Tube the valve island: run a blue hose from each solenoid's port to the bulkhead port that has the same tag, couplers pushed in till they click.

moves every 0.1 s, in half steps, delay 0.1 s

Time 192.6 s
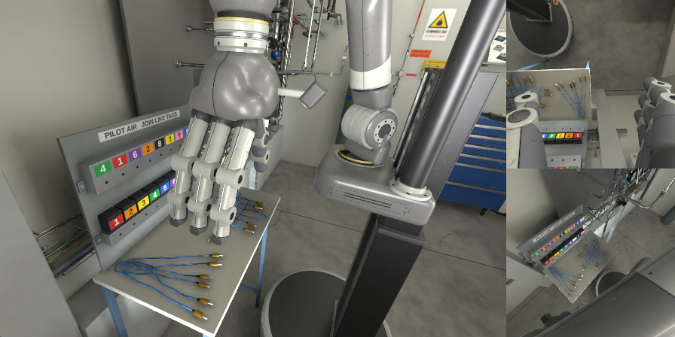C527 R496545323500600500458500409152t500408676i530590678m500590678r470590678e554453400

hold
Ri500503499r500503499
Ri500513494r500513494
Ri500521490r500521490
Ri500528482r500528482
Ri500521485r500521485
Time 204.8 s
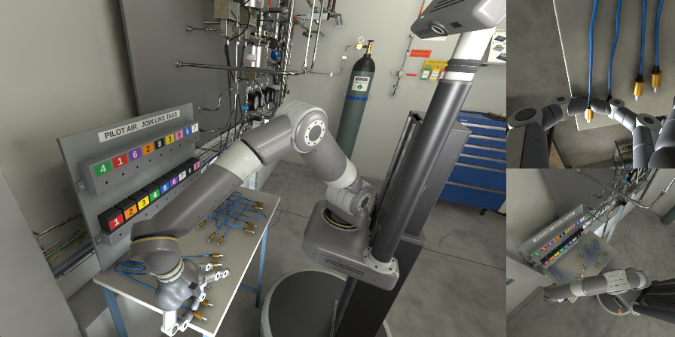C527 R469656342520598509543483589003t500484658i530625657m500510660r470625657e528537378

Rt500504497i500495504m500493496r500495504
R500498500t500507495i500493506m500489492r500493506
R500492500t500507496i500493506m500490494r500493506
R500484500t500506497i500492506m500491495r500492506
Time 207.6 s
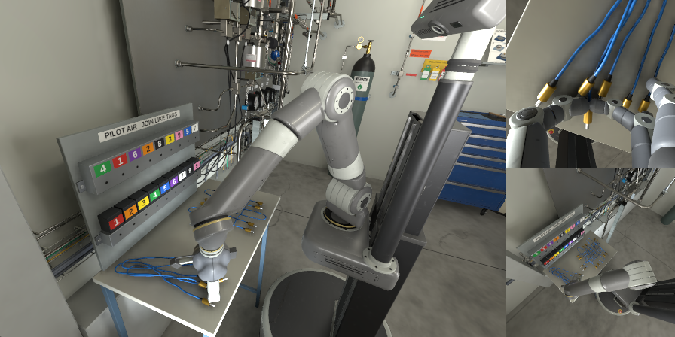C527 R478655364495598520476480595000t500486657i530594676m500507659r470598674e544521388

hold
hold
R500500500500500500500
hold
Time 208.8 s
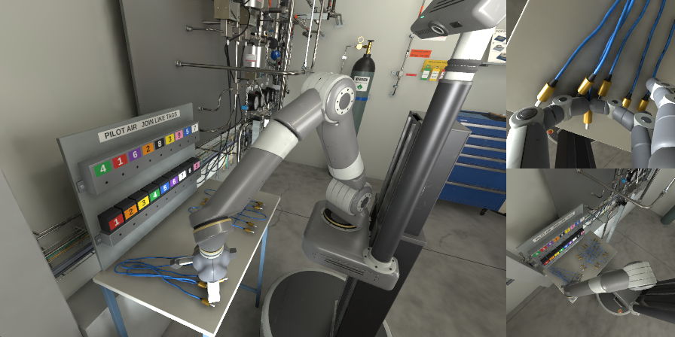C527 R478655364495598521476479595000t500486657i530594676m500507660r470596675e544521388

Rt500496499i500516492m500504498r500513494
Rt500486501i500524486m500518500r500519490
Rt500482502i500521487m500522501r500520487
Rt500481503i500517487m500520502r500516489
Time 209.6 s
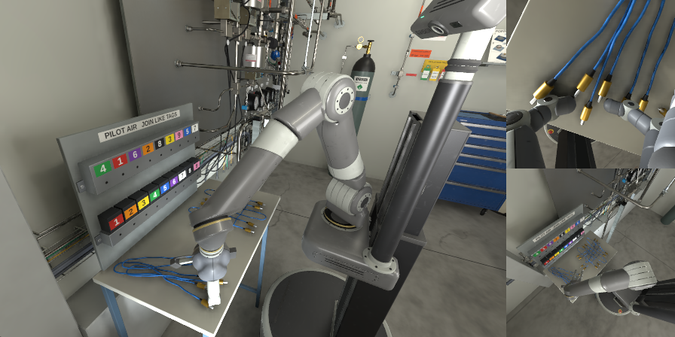C527 R478655364495598520476479595040t500466658i530625657m500529660r470624658e544521388

Rt500498501
Rt500499501
Rt500500501
Rt500501501
hold
Rt500501501
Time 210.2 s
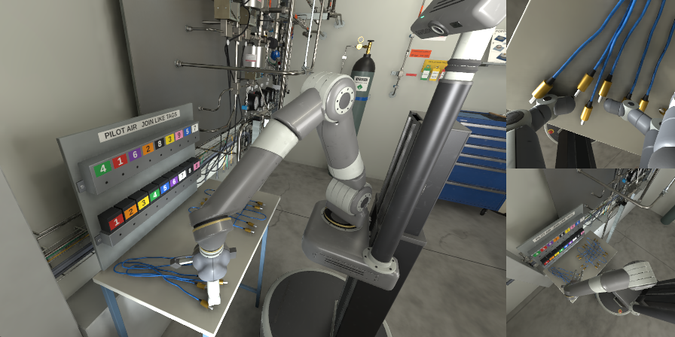C527 R478655364495598520476479595040t500466658i530625657m500529660r470624657e544521388

Rt500502500
R499502502500500500500
R499500502497500500500t500502500
R500492500
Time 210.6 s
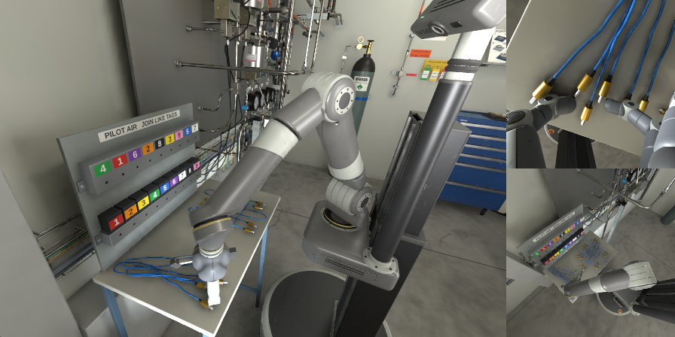C527 R478655364495598520476480595039t500467658i530625657m500529660r470624657e544521388

R502484501498500499500
R502480501496504502500
R502480501490512507500
R503478502486520512500
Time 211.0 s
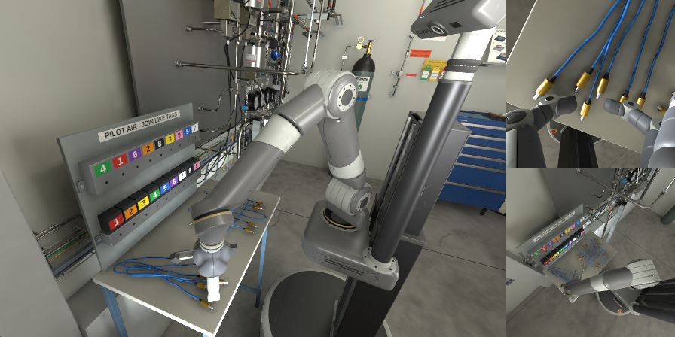C527 R478652364494598517479483596038t500468658i530625657m500529660r470625657e546520390

R503478502485524514500
R503480502487520511500
R503486502490514507500
R502492501494508505500
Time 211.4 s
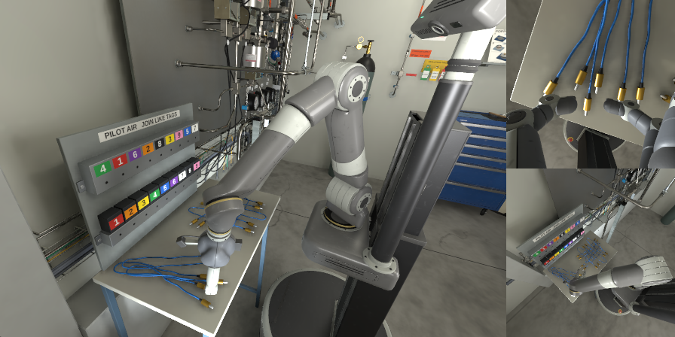C527 R478647364487599508495492600038t500468658i530625657m500529660r470625657e553515395

hold
hold
hold
R499510502503502500500t500505500m500495500
R499520502506506499500
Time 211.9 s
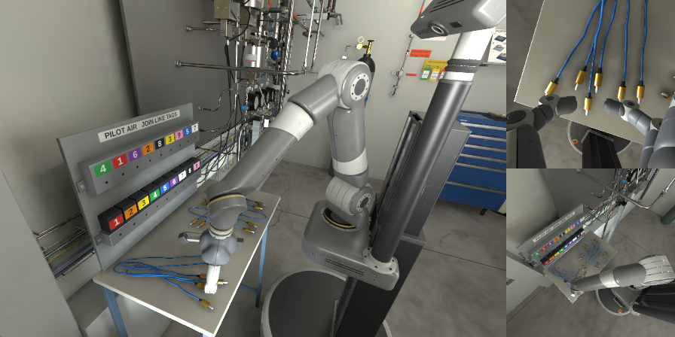C527 R479647365486599506498493600038t500468658i530625657m500529660r470625657e555514396

R498526499507508500500m500495500
R498528499507508500500t500503500m500495500
R500528500t500503500m500495500
R502526501503502500500m500495500
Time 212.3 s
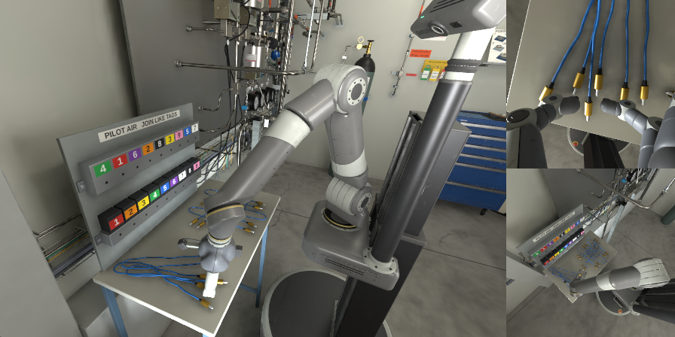C527 R478652365486598512503488599028t500473658i530625657m500524660r470625657e551517392

R502516501t500504500m500495500
R500510500t500503500m500495500
Rt500503501m500495500
R500508503t500502501m500495500
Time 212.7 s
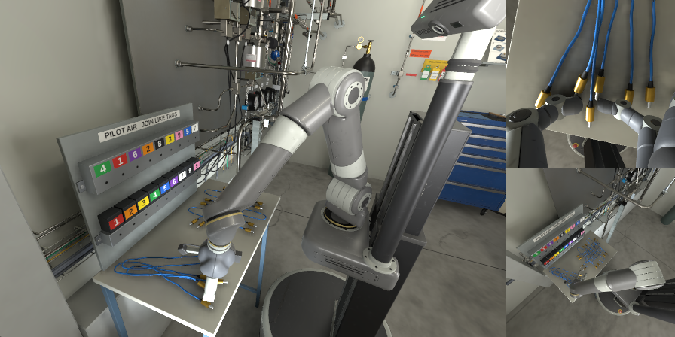C527 R478655364486598513504488599017t500477657i530625657m500518660r470625657e549518390

Rt500503501m500495500
Rt500503501m500495500
Rt500504501m500495500
Rt500504500m500495499
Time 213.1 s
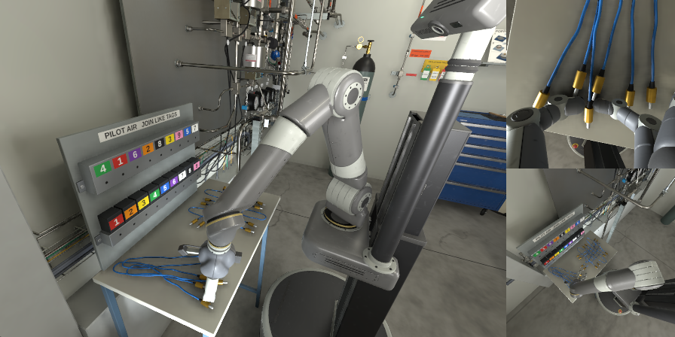C527 R478656365487598513504487599009t500480658i530625657m500513660r470625657e549518390

Rt500504500m500495500
Rt500500499m500497498
Rt500503498i500497503m500493496r500495504
R500500500t500506496i500493506m500489492r500493506
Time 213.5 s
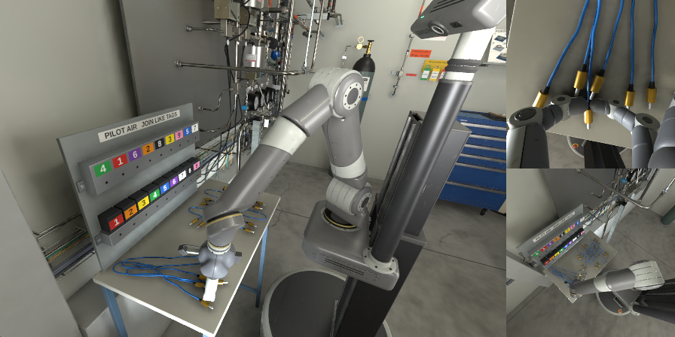C527 R478656365487598513504487599002t500484658i530625657m500509660r470625657e549518390

R500496500t500507496i500491508m500488493r500493506
R500492500t500506497i500492507m500491495r500492506
R500484500i500492506r500492506
R500478500t500506498m500490495r500492506
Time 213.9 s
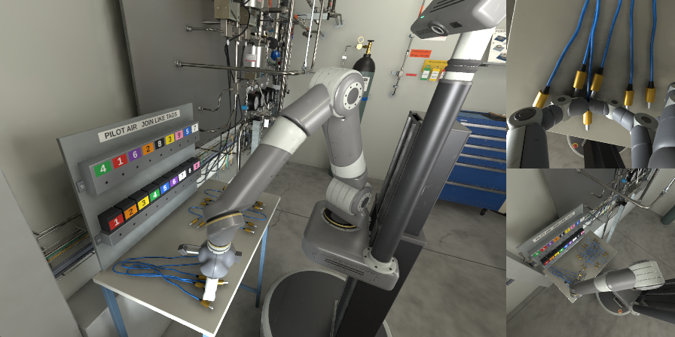C527 R478655365487598513504487599000t500485656i530617664m500506659r470616664e550518390

R500474500t500507497i500496503m500489494r500492505
R500472500t500508497i500499500m500488493r500492505
R500480500i500501499m500487492r500492505
Rt500509496i500499500r500492505
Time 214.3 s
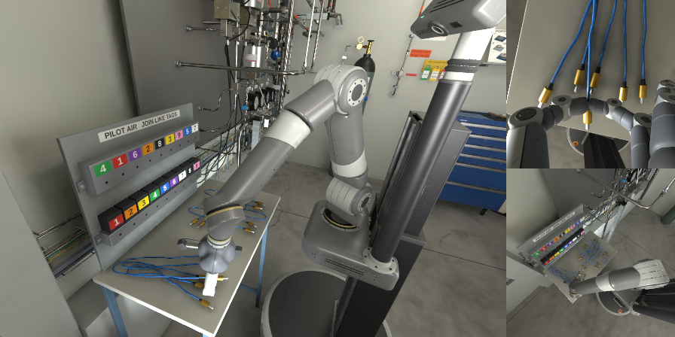C527 R478650365487598513504487599000t500485657i530609670m500506659r470607670e552516392

Ri500495503m500486492r500492504
Ri500493504r500494503
hold
R500498500t500509495i500495503m500485491r500496502
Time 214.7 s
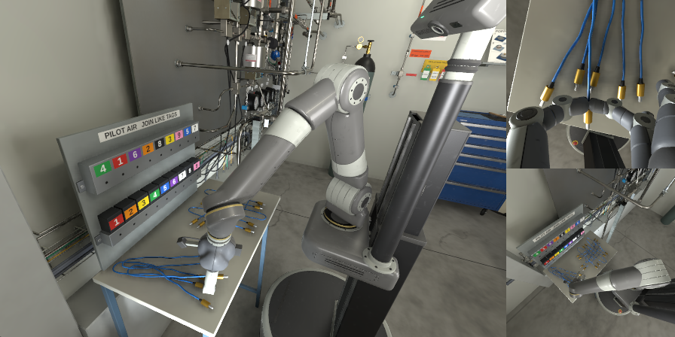C527 R478649365487598513504487599000t500486658i530605671m500507660r470598675e552516392

R500482500500498500500i500496502r500497501
R501460498503494502500
R498440499506484509500
R494428498509472514500i500498501
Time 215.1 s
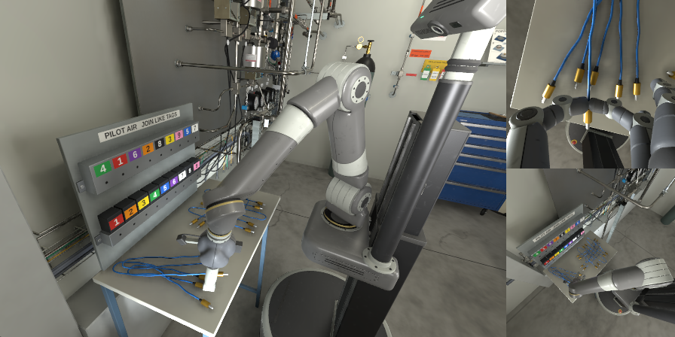C527 R478643365485598514500486599000t500485658i530599675m500506660r470594676e557514395

R491430499510462520500
R488442499512458524500
R486452502510454527500
R486458502507454528500
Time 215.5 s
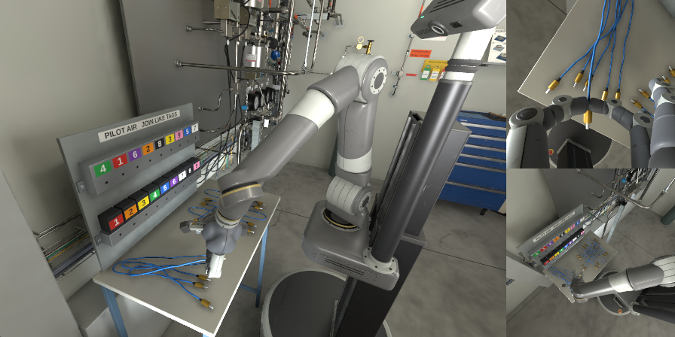C527 R476630364468593515478477595000t500485658i530598675m500506660r470595676e566510399

R485464504506454526500
R482470501507452525500
R480476503505450524500
R479478505503450522500
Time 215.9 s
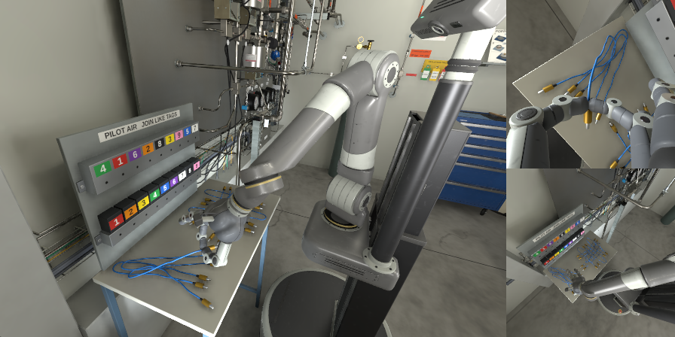C527 R472622365446584504451465580000t500485658i530598675m500506660r470595676e576507407

R476484505505452521500
R472490504506452519500
R469496505506450519500
R468500506507450520500
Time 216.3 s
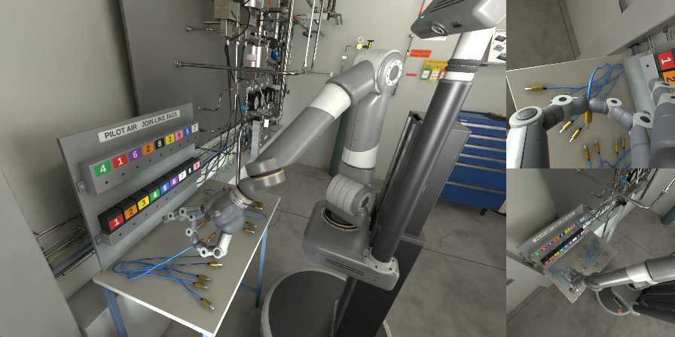C527 R465618365435574482429451552000t500485658i530598675m500506660r470595676e580507412

R466504505511450518500
R465506504513452519500
R462508504515454521500
R459508505516454522500
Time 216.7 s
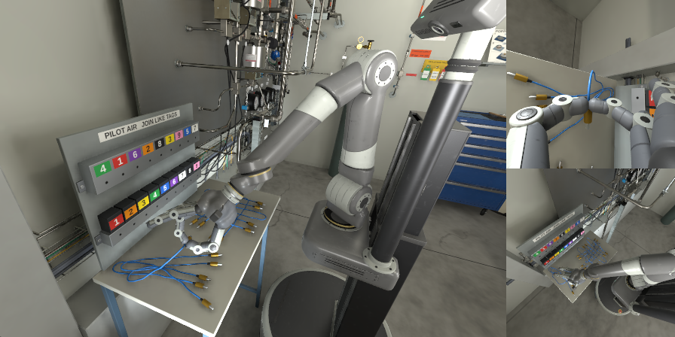C527 R459619365435568465424439522000t500485658i530598675m500506660r470595676e575507411

R460510503517456525500
R459512502514458528500
R458514504514458532500
R455518504511460535500e427526474
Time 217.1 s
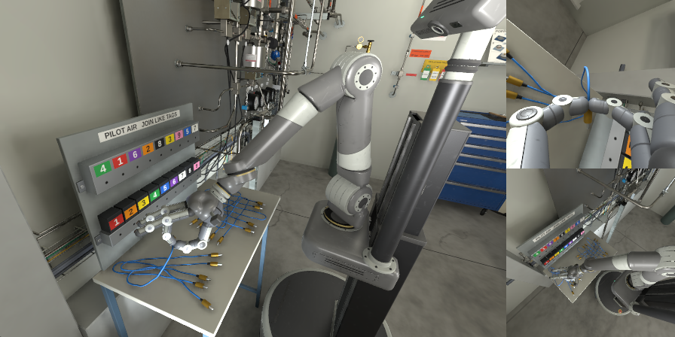C527 R450621365438562452435425488000t500485658i530598675m500506660r470595676e564510407

R452518505504462538500
R446518503499464539500
R439520510491466536500
R435520512486468532500
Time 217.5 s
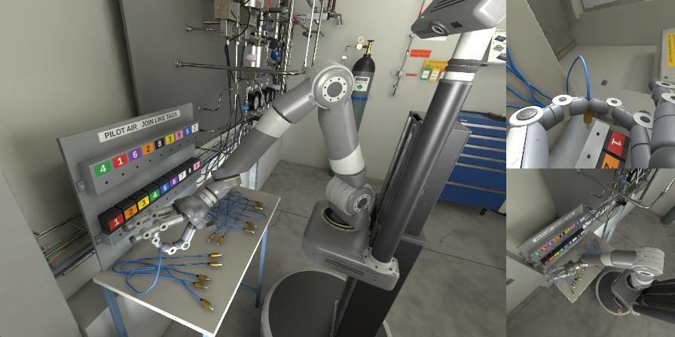C527 R440625366439547436465412468000t500486658i530598675m500506660r470595676e545517403

R434518516485474524500
R435512517485482517500
R451504513490490510500
R467502511e474526506
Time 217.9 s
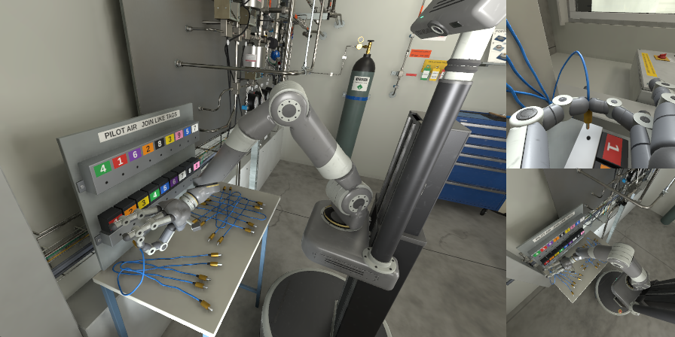C527 R425628369446530421488405472000t500485658i530598675m500506660r470595676e523532408

R484498505
hold
hold
hold
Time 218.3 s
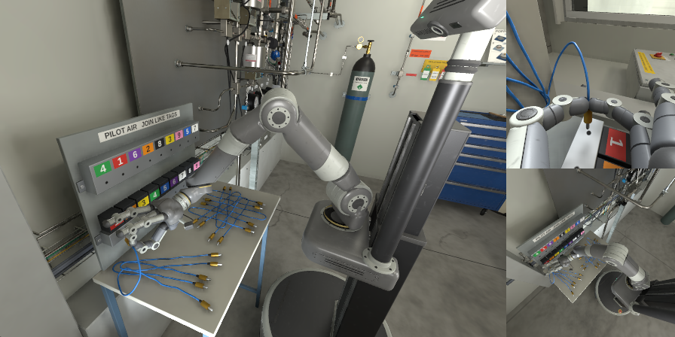C527 R420629370447527420490404473000t500485658i530598675m500506660r470595676e520535408

R493498502
R486496505497500500500
R485496504
R486500502
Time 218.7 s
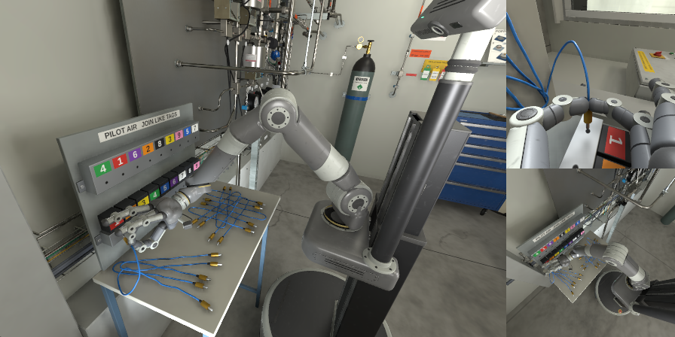C527 R419628371447527420491404474000t500485658i530598675m500506660r470595676e519536409

R487500501
R489502502
R496500505
R500496507
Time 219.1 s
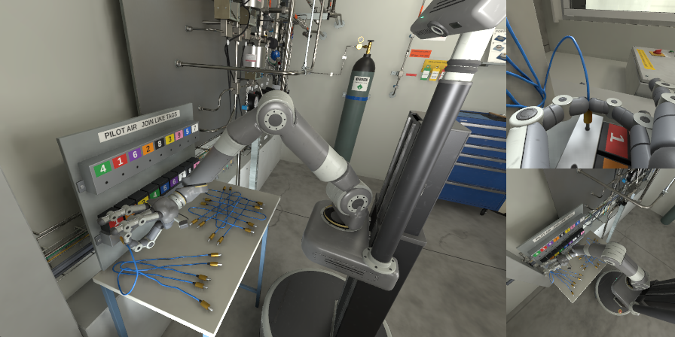C527 R416628371447526420490404475000t500485658i530598675m500506660r470595676e517537409

R503496510
R505496514
R505494514
R504494515
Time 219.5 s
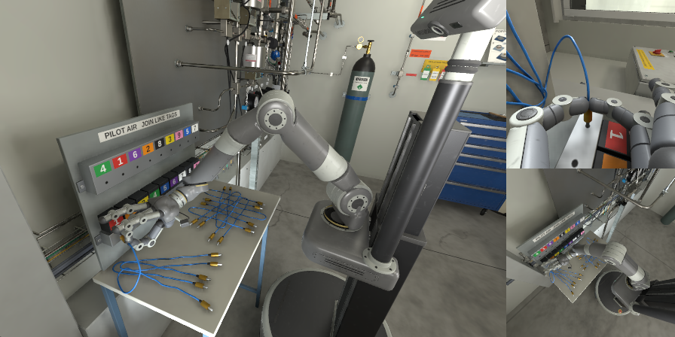C527 R417628372447526419491404475000t500485658i530598675m500507661r470595676e518537410

R501496516
R499498512
R499498509
hold
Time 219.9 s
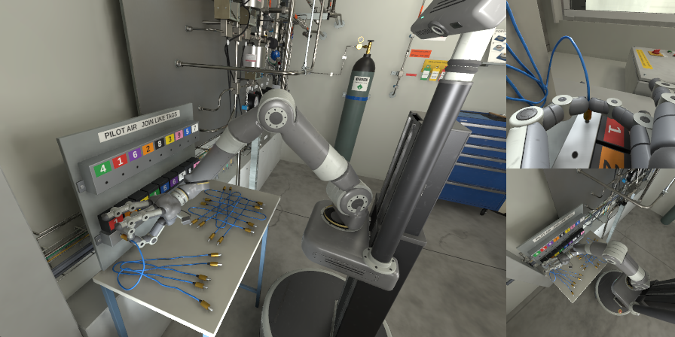C527 R418627374447526419491404475000t500485659i530598675m500507661r470595676e518536411

hold
hold
hold
hold
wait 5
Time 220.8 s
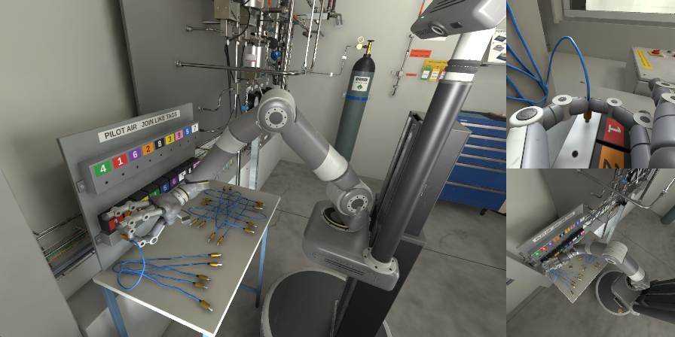C527 R418627374447526419491404475000t500485659i530598675m500507661r470595676e518536411

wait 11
R495498511
R491498516
R488498516
R485498517
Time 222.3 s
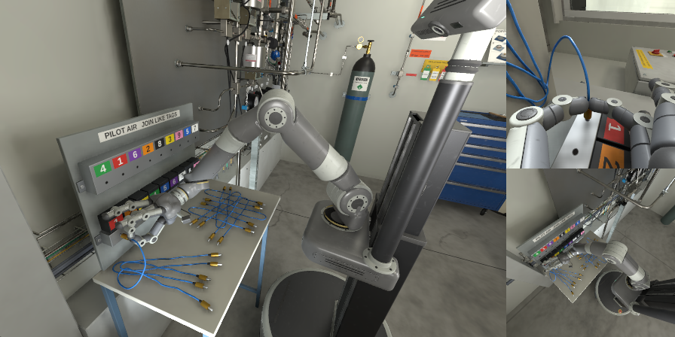C527 R417627375447526419491404475000t500485659i530598675m500507661r470595676e518536412

R482498514
R478498516
R480498517
hold
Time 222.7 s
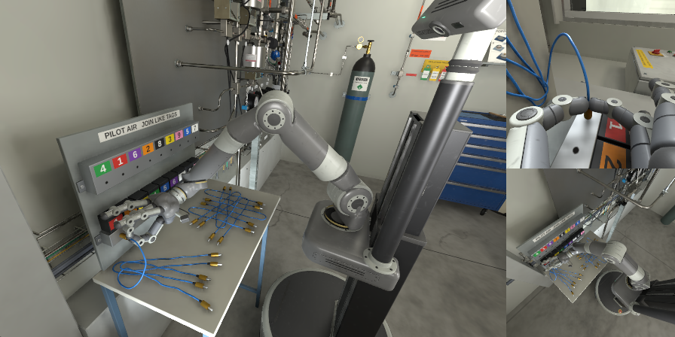C527 R416627375448527419491404475000t500485658i530598675m500507661r470595676e517537412

R488496513
R492496511
R496496509
R498496506
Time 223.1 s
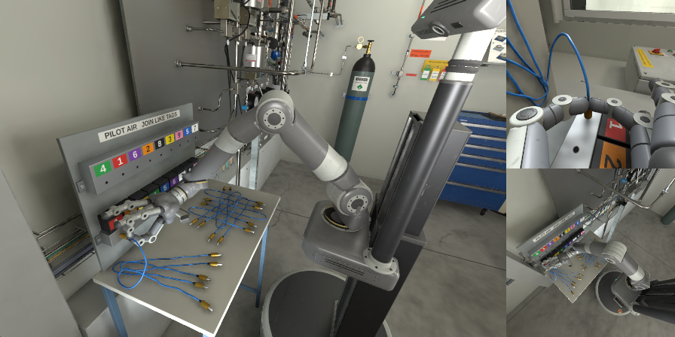C527 R416627376448526419490404475000t500485658i530598675m500507661r470595676e517537412

hold
hold
R497498508
R496500509
R493500510
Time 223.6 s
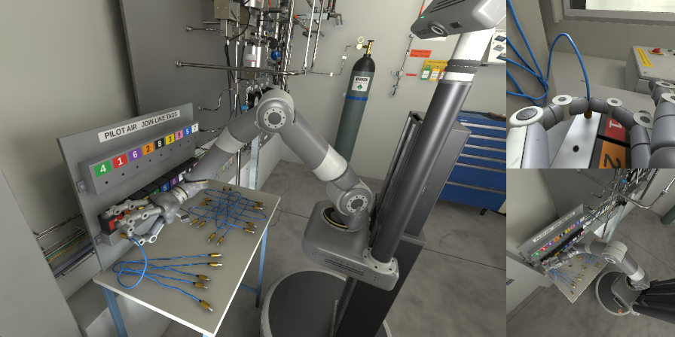C527 R416627376447526419490404475000t500485658i530598675m500507661r470595676e518537412

R487498511
R485498514
R481498516
R481498516
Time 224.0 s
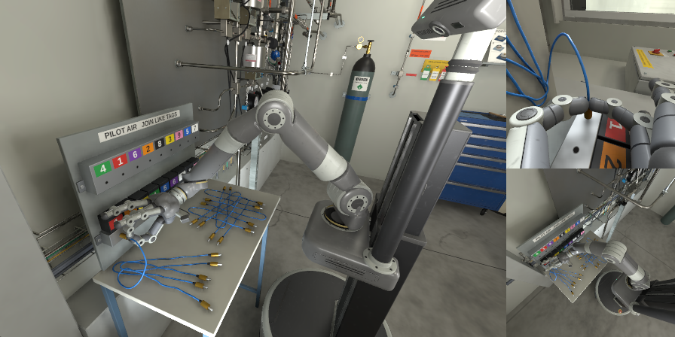C527 R416627376448526419491404475000t500485658i530598675m500507661r470595676e517537412

hold
hold
R483496520t500515491m500478484r500501500
R483494523t500517489m500474480e498500499
R482494524i500499500
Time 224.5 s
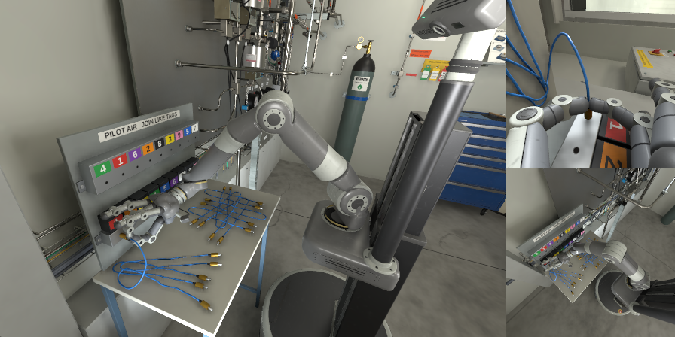C527 R416627376448527419490404475000t500485658i530598675m500507661r470595676e517537413

R480496520r500499500
Ri500499500
Ri500498501m500473480
R479496522
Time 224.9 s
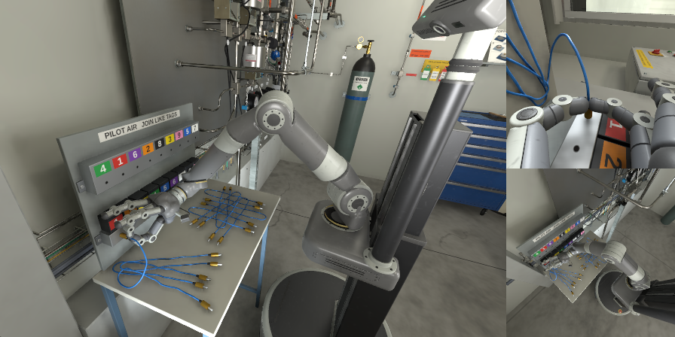C527 R416627376449527418490404475000t500485658i530596676m500507661r470594676e517537412

hold
hold
R486496519t500518488m500473479
hold
R485496521
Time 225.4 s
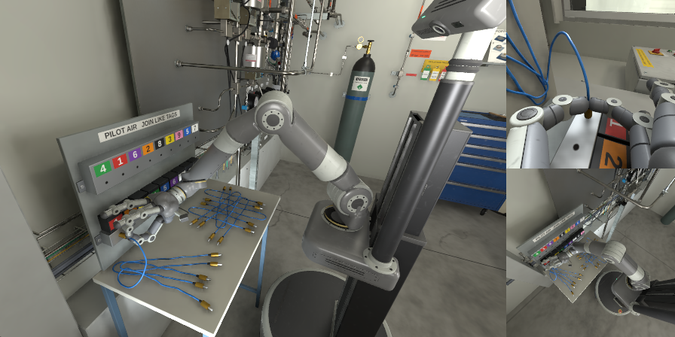C527 R416627376449527418490404475000t500485659i530595677m500507662r470595676e516538412

R482496521
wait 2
R485496521
R489496519
R493496517
R495496514
hold
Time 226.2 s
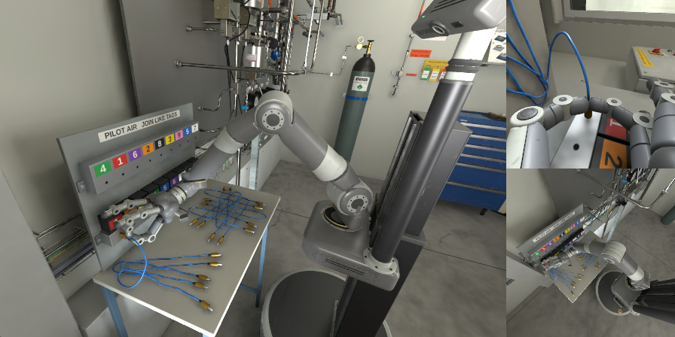C527 R416627376448526419490404475000t500486659i530595677m500507662r470595676e517537412

R495496514
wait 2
R498498506t500515489i500503498m500476481r500503499
R499500502t500503495i500514492m500494491r500513493
R500500500t500489499i500520489m500515497r500524485
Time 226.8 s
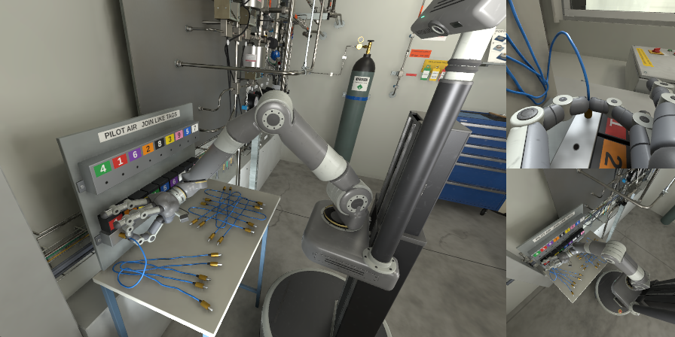C527 R416627376447526419490404475000t500486659i530595676m500507662r470595676e517537412

R503498502t500482501i500522487m500523499
R513494512503502500500t500479502i500517488m500525500r500515490
R529490518506502499500t500486502i500508493m500515501r500508494
R552482521512504497500t500494500i500505496m500505500r500505496
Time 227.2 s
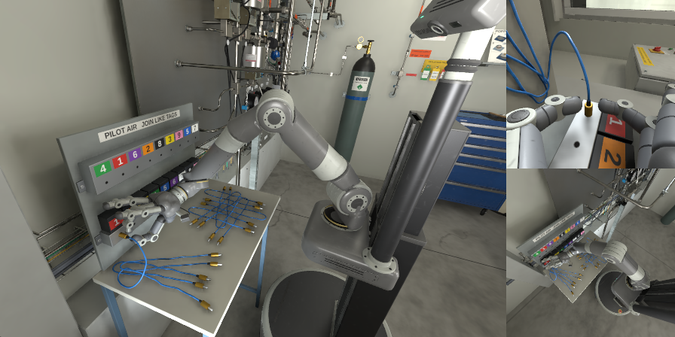C527 R417627377446527420490404474029t500472659i530618663m500525660r470617662e518536412

R569474521521506491500t500500499i500504496r500505496
R579472511529512484500
R582476500534518478500
R576480491527526473500
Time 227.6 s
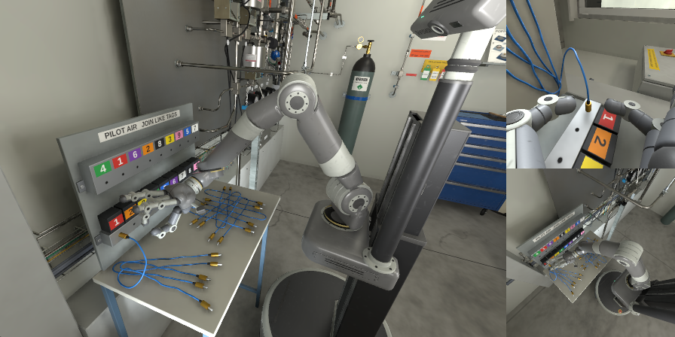C527 R430622381444542428482409461040t500467658i530623658m500530660r470624657e534523409

R564486487518536469500
R552496483508542469500
R543500482500546473500
R536502482492548477500
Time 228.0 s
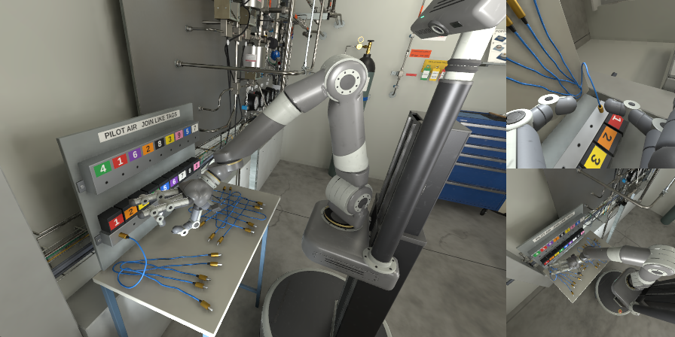C527 R446620379440564452449423461039t500468658i530624657m500530660r470625657e563510407

R531504481485548479500
R526506482486548482500
R524506481486548485500
R522506484491540489500
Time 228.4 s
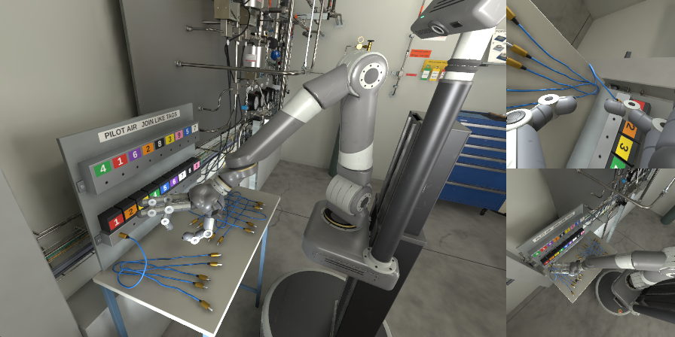C527 R452621376435568466431429488039t500468658i530624657m500530660r470625657e570508409

R514504491496526492500
R509504494496518495500
R508504493496516495500e508500486
R509504491498516496500e509500481
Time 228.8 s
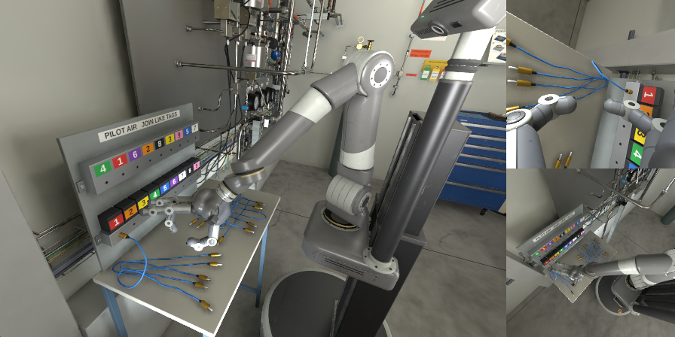C527 R455622373434572478425434510039t500468658i530624657m500530660r470625657e573508408

R509502491496520495500e509500481
R513504489496532492500
R517506483497542488500
R519508481497548483500
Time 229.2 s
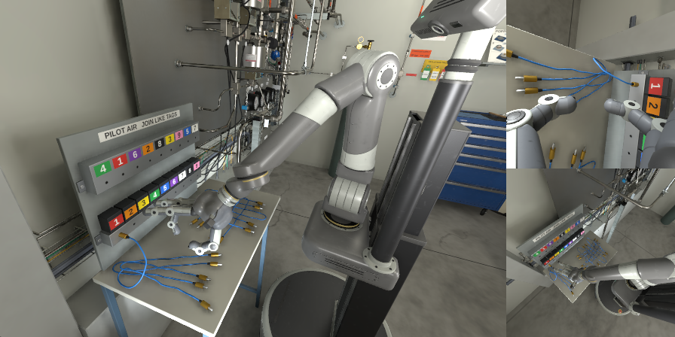C527 R457623372434574487425438524039t500468658i530624657m500530660r470625657e574508405

R521510481497550480500
R519512481499550477500
R517512480499548474500
R514514481497546473500
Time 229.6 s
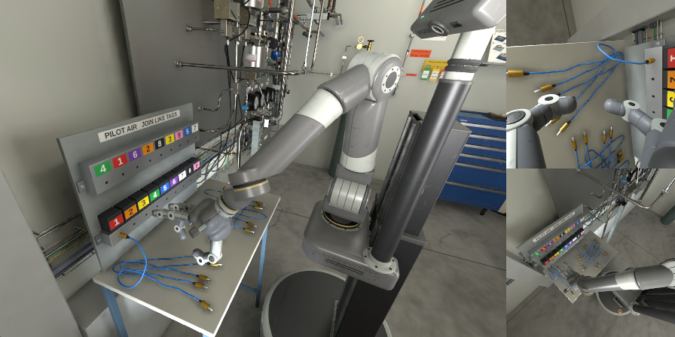C527 R462625368444583508432449553039t500468658i530624657m500530660r470625657e572509397

R513516482496546472500
R510520483494546471500
R506524485492544470500
R502530487491542469500
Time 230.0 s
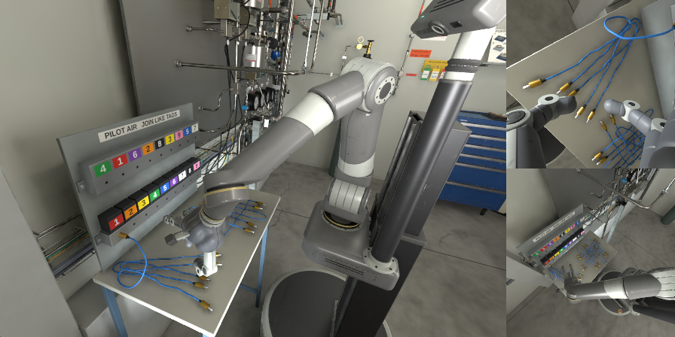C527 R466630364472594521449467579039t500468658i530624657m500530660r470625657e560516384

R498534486488540469500
R495538489485540469500
R494542495484538471500
R493542502487534478500
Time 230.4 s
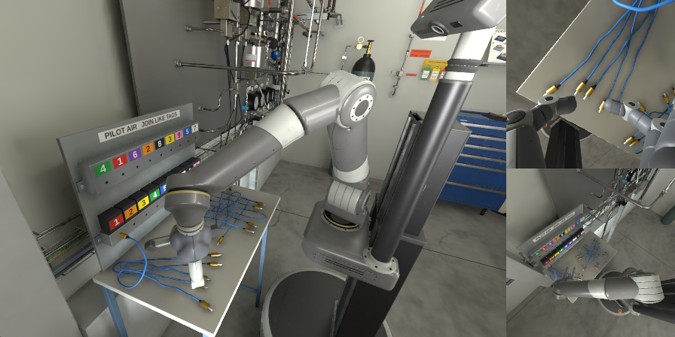C527 R466637360501599516471485594039t500468658i530624657m500530660r470625657e546524379

R494540508491530486500
R496532509495524494500
R496522509497518498500
R500512507498510499500
